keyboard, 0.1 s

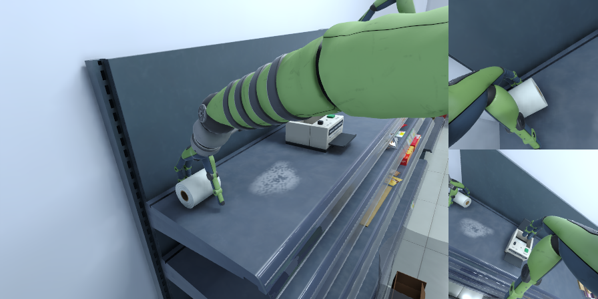R 388 71 657, 0 100 0, -73 0 68, 118, tips 15 -28 141, 23 110 144, 6 110 144. L -89 355 536, 0 100 1, 73 0 -68, 108, tips 15 22 143, 23 -101 144, 6 -102 144. Camera 384, -4 41 91, 100 10 0

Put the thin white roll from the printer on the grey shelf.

L> a2 r17 w1 z2 thumb 0 -1 1
